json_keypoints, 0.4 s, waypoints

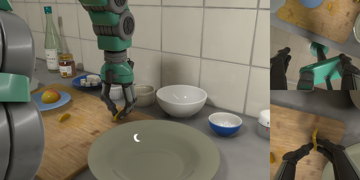R 579 -351 46, 0 0 -100, -45 -89 0, 5, tips 0 -12 145, 12 10 147, -12 10 146. L 435 -31 250, 0 0 -100, -40 -91 0, 126, tips 0 75 145, 12 -74 147, -12 -74 147. Camera -93 -395 377, 93 -1 -37, -2 -100 -3
{"right": {"points": [579.2, -351.7, 166.2, 584.7, -340.0, 46.3, 573.4, -362.3, 46.2], "thumb": [0.0, -12.0, 145.3], "index": [11.5, 10.1, 146.6], "middle": [-11.5, 10.2, 146.0]}, "left": {"points": [435.2, -30.7, 369.6, 405.8, -97.6, 249.6, 464.8, 36.0, 249.5], "thumb": [0.0, 75.1, 145.4], "index": [11.5, -74.1, 146.5], "middle": [-11.5, -74.1, 146.5]}}

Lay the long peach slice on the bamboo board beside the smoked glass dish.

{"right": {"points": [579.0, -352.1, 157.6, 584.1, -342.6, 37.5, 573.8, -362.6, 37.6], "thumb": [0.0, -10.5, 144.7], "index": [11.5, 9.1, 146.0], "middle": [-11.5, 9.2, 145.7]}, "left": {"points": [435.2, -30.7, 369.5, 405.7, -97.6, 249.5, 464.8, 36.1, 249.5]}}
